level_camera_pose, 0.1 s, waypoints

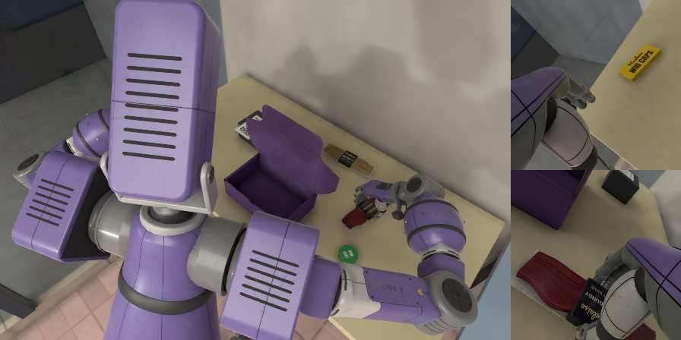R 333 839 528, 1 100 0, -60 0 80, 49, tips 16 13 124, 21 78 125, 4 78 125, -13 78 121. L -333 742 755, 0 100 0, 26 0 -97, 96, tips 15 12 123, 21 -106 124, 4 -106 125, -13 -107 122. Base. Camera 893, -1 77 63, 100 2 0
R583710382501600500440500580049t500500500i500500500m500500500r500500500 L417685439500600500526500403096t500500500i500500500m500500500r500500500 B500500500

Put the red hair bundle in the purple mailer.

R580692376500600500452500588034t501525495i499484497m500490498r500497499 B500499501
